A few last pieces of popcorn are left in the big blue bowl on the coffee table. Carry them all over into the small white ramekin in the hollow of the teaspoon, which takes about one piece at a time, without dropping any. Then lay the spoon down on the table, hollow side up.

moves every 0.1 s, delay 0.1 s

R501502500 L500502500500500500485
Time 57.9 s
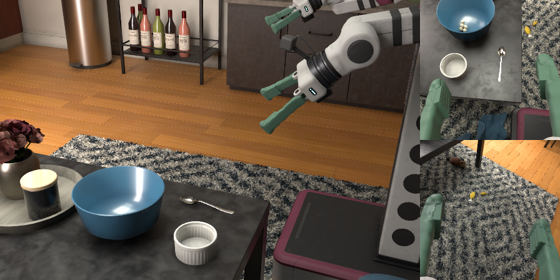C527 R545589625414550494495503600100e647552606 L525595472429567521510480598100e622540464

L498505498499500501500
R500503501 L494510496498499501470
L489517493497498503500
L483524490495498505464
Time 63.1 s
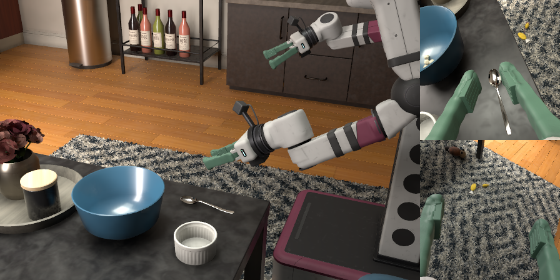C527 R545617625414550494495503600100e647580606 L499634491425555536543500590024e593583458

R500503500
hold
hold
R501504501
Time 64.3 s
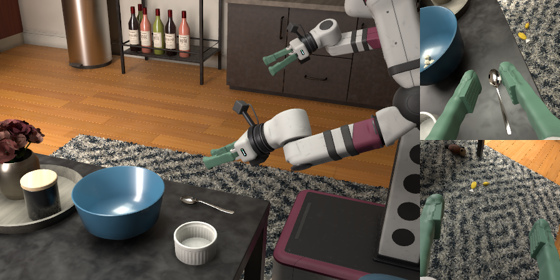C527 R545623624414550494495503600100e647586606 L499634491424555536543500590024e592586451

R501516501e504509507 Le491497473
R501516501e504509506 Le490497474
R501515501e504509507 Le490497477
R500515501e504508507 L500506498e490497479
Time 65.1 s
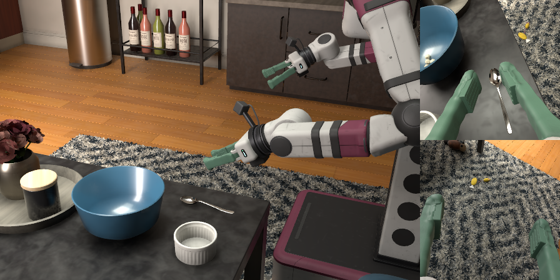C527 R545634625414550494495503600100e647597606 L499634491424554536543500590024e587587437

R500508501e504501506 Le493497490
R500506501e504499506
hold
R501503501
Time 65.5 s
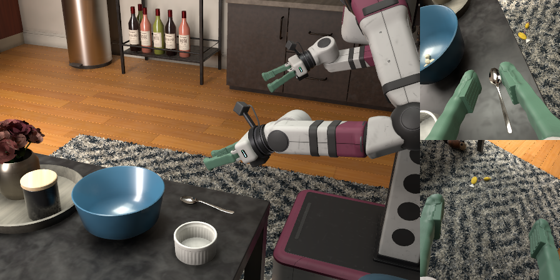C527 R545636625414550494495503600100e647600606 L499634491424554536543500590024e585588435

hold
hold
hold
R500505500 L499507500
R500510500e504504506 L499513500e496503494
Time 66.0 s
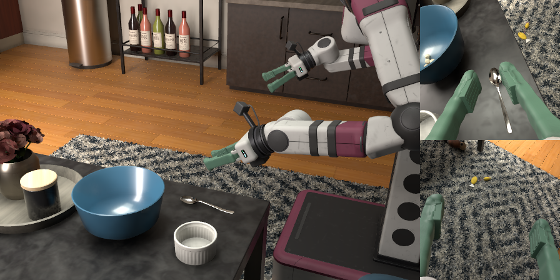C527 R545636625414550494495503600100e647600606 L499634491425554536543500590024e585588435

R501518501e504512507 L499520501e495511493
R501525501e504517506 L500526501e497517495
R501529501e502519503 L500530501e499520499
R500527501e502518504 L499530500e498519498
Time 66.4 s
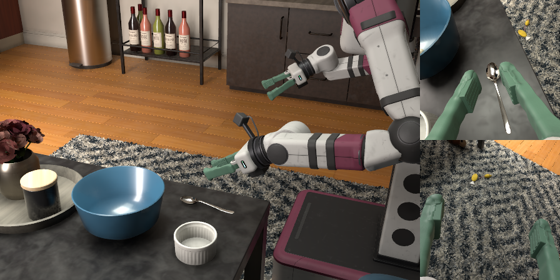C527 R545644624414550494495503600100e646606606 L499642491424554536543500590024e586595436

R500524501e503517506 L499526500e496516495
R501522501e504516507 L500524500e496514493
R501522501e504515506 L500524500e496514493
R501521501e504515507 L500523500e496514493
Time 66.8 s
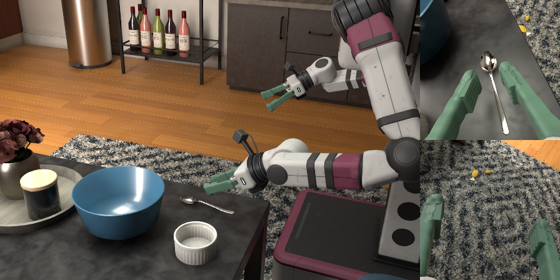C527 R545654624414550494495503600100e646616605 L499652491424554536543500590024e586605436

R500517501e506513510 L499519500e493510489
Re506506510 L499512500e492503489
R501504501
L500504500
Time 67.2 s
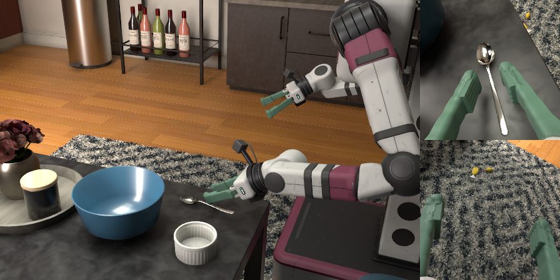C527 R545659625414550494495503600100e647623606 L499657491424554537543500590024e585611435

hold
hold
L498510500500499500500
L497515500500497500500
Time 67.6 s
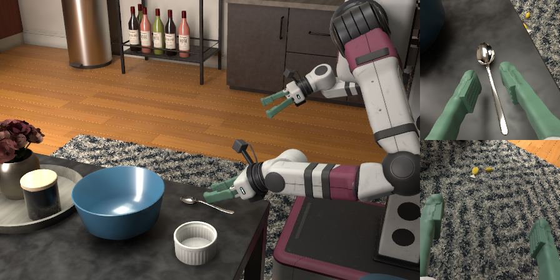C527 R545659625414550494495503600100e647622606 L499657491424554536543500590024e585611435

L498517500500497500500
L499517500500497500500
L499515500500497500500
L499513500500498500500
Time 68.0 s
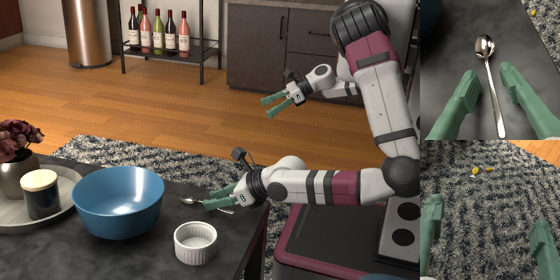C527 R545659625414550494495503600100e647622606 L498663491423554532539500592024e587615440

L500510499
hold
L500509499499500499490
L500509499499500499490
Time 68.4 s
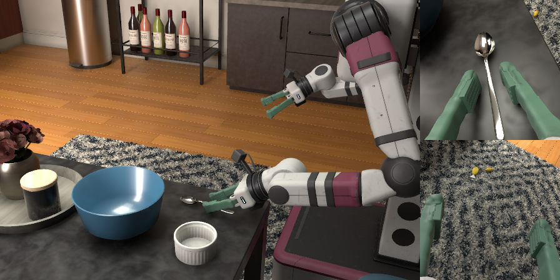C527 R545659625414550494495503600100e646622606 L498663491422553532537500593024e588617442

L500509499500500498490
hold
hold
L500509499500500499490
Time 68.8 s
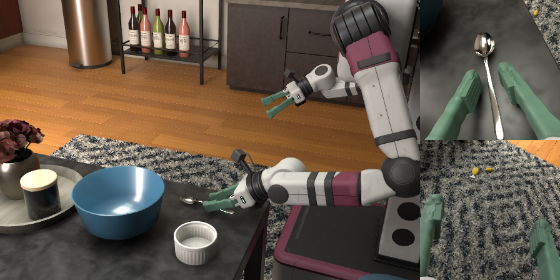C527 R545659625414550494495503600100e646622606 L498663491422554532537500593017e588617442

L500508499500500499493
L500508499500500499494
hold
hold
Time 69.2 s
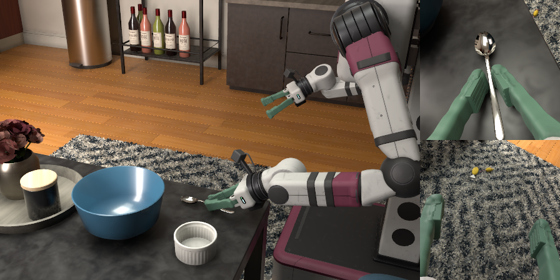C527 R545659625414550494495503600100e647623606 L498664491422554532537500593006e588617442

hold
hold
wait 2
L500499499501500498500
L500489499503500496500
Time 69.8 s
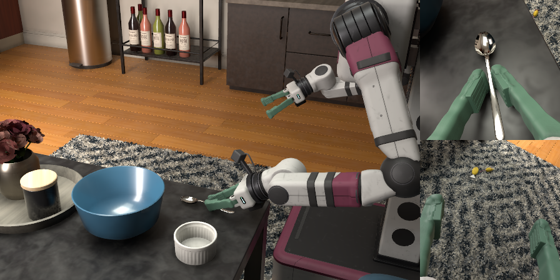C527 R545659625414550494495503600100e647622606 L498664491422554532537500593005e588617442

L500478502504497493500
L500472504504494491500
L499469504503492489500
L497468504502490487500
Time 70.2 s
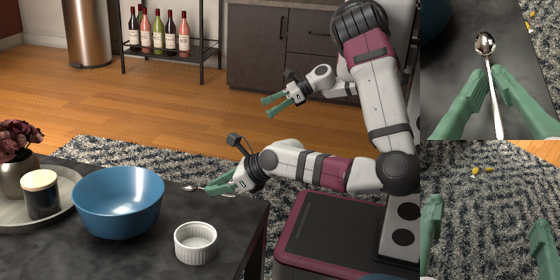C527 R545659625414550494495503600100e647623606 L498652491427561530531490595005e582610433

L495470503501489487500
L493472501499489488500
L491475499498489488500
L489477498498488487500
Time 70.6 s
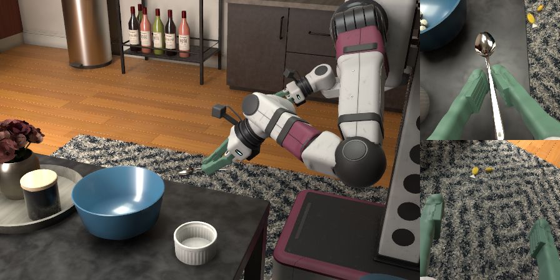C527 R545659625414550494495503600100e647623606 L496638492435574519513485598005e561602427

L486480496498488487500
L483483494499488488500
L481486492500488488500
L479489490501488488500
